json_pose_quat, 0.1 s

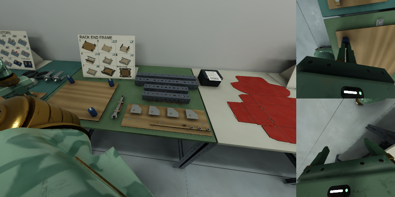R 341 -458 207, 0 -1 -100, 0 100 -1, 110. L 34 724 71, 0 1 -100, 96 27 1, 6. Base. Head 42 46. Camera 178 54 449, 51 47 -72, 67 -74 0
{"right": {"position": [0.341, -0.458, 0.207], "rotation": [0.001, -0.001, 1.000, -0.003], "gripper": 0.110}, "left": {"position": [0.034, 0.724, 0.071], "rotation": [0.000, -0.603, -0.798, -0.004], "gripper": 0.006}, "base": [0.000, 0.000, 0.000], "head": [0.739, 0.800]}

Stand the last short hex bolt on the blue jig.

{"right": {"position": [0.341, -0.457, 0.208]}, "left": {"position": [0.034, 0.724, 0.069], "gripper": 0.000}, "head": [0.737, 0.799]}
